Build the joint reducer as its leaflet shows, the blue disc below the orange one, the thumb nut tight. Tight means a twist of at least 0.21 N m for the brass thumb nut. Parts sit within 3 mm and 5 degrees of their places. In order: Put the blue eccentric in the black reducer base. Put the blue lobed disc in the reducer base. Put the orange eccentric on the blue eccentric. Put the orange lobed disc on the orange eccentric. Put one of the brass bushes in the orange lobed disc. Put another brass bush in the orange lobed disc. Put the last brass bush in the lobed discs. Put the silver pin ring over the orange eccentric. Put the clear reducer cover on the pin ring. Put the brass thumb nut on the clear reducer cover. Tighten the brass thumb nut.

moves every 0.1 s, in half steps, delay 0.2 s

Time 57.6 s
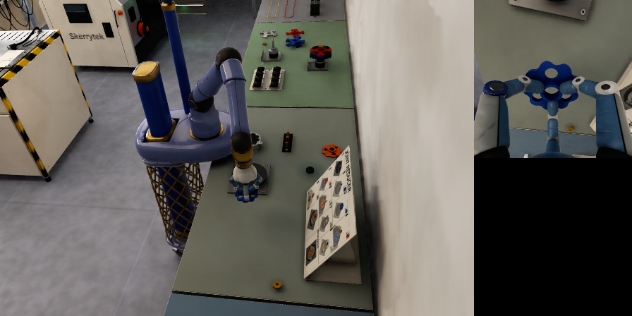C541 R480782530500600499589500454028t500476632i518510632m482510632e471672599

R505500613503474501500
R505500613503474501500
R503504609503476501500
R504508604503482501500
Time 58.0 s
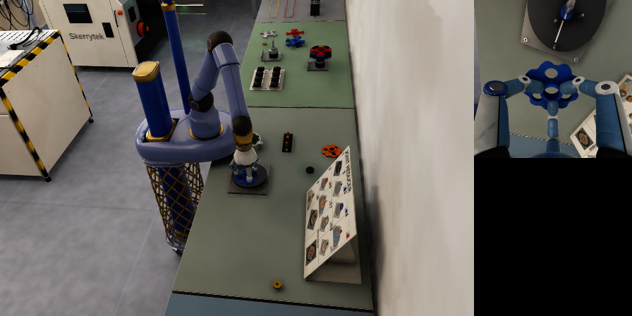C541 R481781553500600499596500471028t500476632i518510632m483510632e462663613

R503516590502490499500
R502522569500496500500
R501524540
R501522516
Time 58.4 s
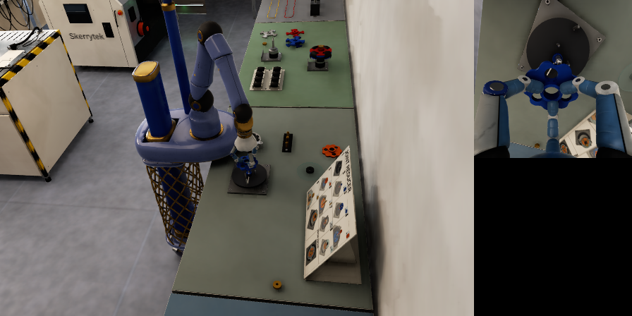C541 R482784573500600499598500482028t500476632i518510632m483510632e456659621

R501514504
hold
hold
hold
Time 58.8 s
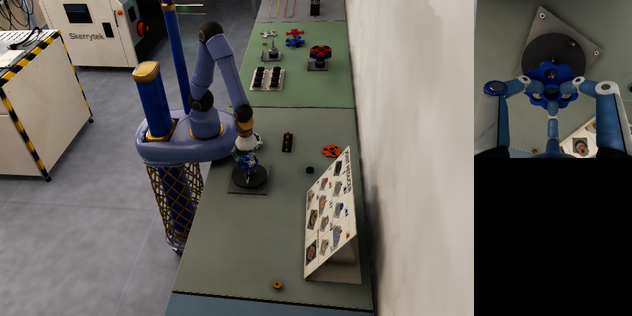C541 R482788577499600499598500482028t500476632i518510632m483510632e458660620

hold
R503522501502500499500
R503544501e546518480
R501554502
R501548502
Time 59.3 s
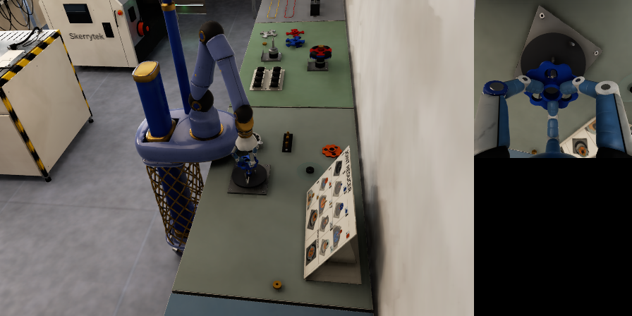C541 R482791577500600500598500482028t500476632i518510632m483510632e463662618

R498538501
R499528498
R500522500
R500520500
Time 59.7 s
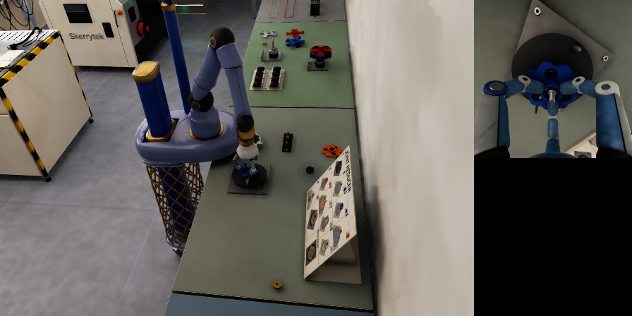C541 R482800577499600500598501482028t500476632i518510632m483510632e469666612

R500518500
R500518500
Rt500508496i487495493
R500502500
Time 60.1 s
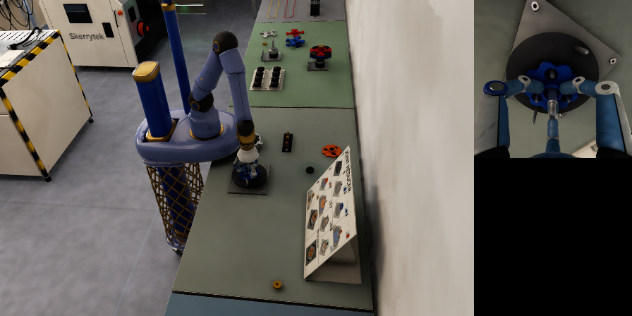C541 R482804577500600500598500482028t500476632i518510632m483510632e471668609

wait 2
Rt500504498i493497497m506497497
R500498500t500501500i499500500m501500500
R500496500t500499500i501500500m499500500
R500492500t500498500i501501500m499501500
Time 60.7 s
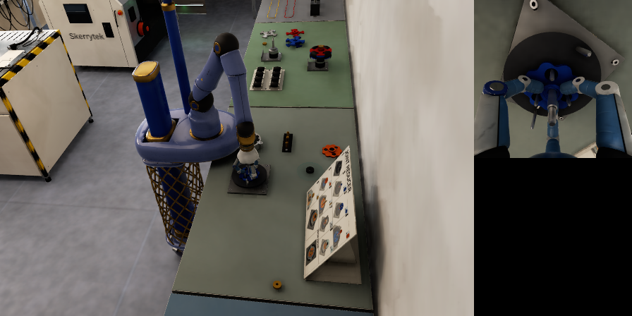C541 R482806577500600500598500483029t500475632i518511632m482510632e472668608

R500478500t500498499i502501499m499501499
R500458500t500497499i502501499m498501499
R500438500t500494500i507504500m493504500
R506424500t500496501
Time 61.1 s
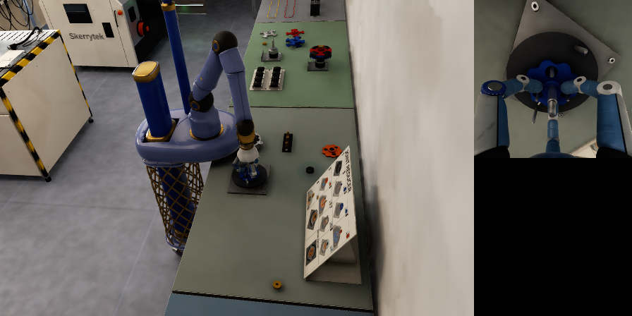C541 R483801577500600500598500483033t500473631i520512632m480511632e469666612

R535428498m494503501
R569444498
R598470496i501501500
R611490496500498500500
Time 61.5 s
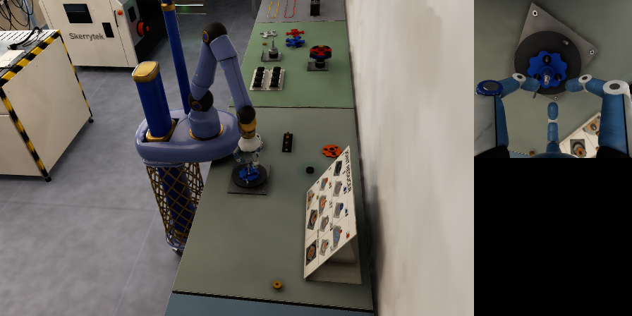C541 R489787577500600500598500482045t500469632i526515632m474515633e462661621

R613502497
R613504497
R613506497e571538503
R613506497499498498500
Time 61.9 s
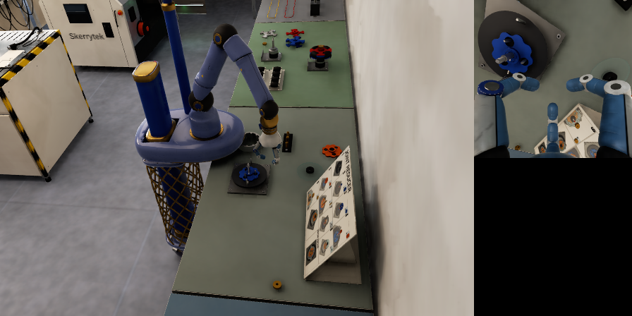C541 R513786576499600500599501483046t500469632i526516632m473515633e475667621

R615506497
R613506497501498497500
R613506497
R613506497
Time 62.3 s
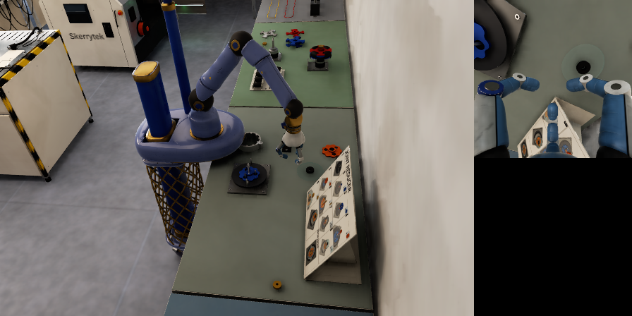C541 R536787575499600500599501484046t500469632i526516632m473515633e489676621

R613508495
R613508495
R613512495499498498500
R613518495
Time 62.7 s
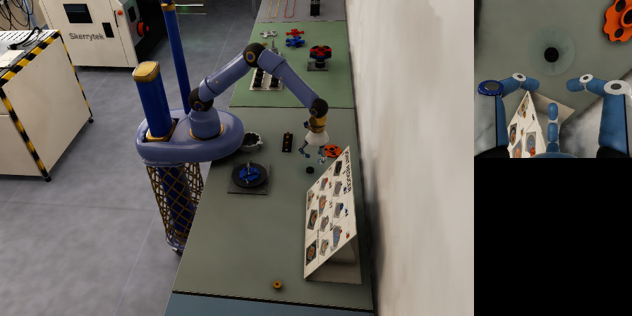C541 R560788575499600501599501484046t500469632i526516632m473515633e501690618

R602538497
R583558497
R554570496
R527568497
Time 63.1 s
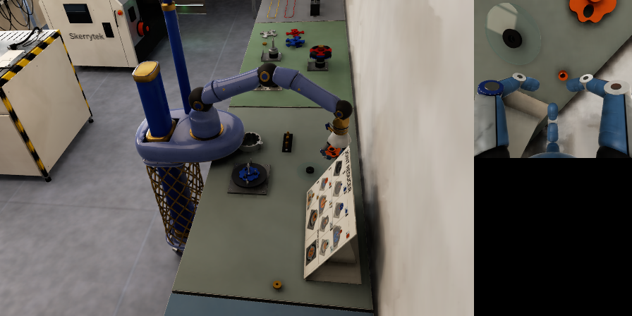C541 R581795574498600500599502485046t500469632i526516632m473515633e512712612

R508554499
R502536499
R499518498
hold
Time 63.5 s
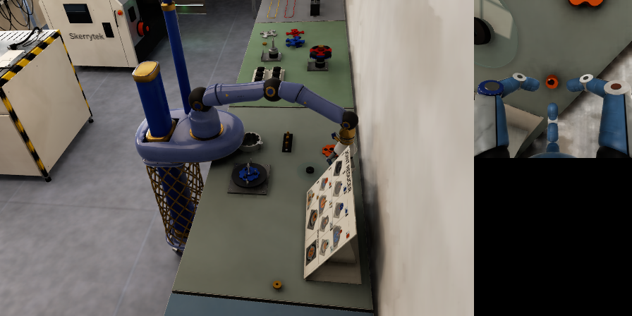C541 R584807574499600500599501485046t500469632i526516632m473515633e515722610

hold
hold
hold
R501508497t500504500i496497500m505498500
R501518496
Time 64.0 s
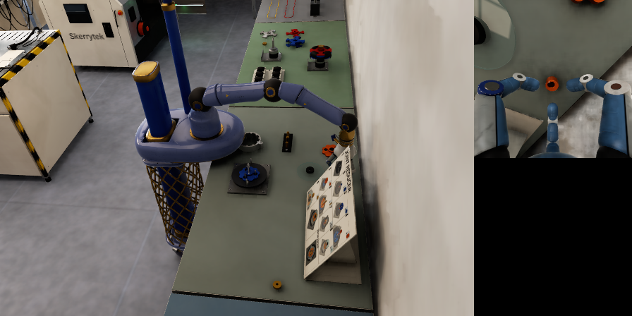C541 R584807574500600500599500485046t500469632i526516632m473515633e514722610

R501526496m505498500
R499530498t500505500i496498500m504497500
R500524500t500505500i496498500m504497500
R500518500i496498500m504497500
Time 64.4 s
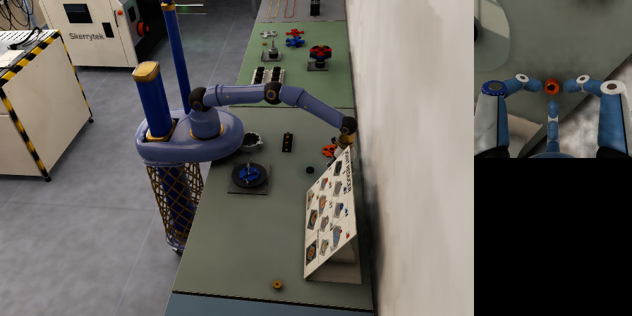C541 R584812573500600500599501485036t500473632i522513632m478513633e515726609

Rt500503500i496498500m505498500
Rt500503500i496498500m505498500
Rt500503500i496498500m505498500
Rt500504500i496498500m504497500
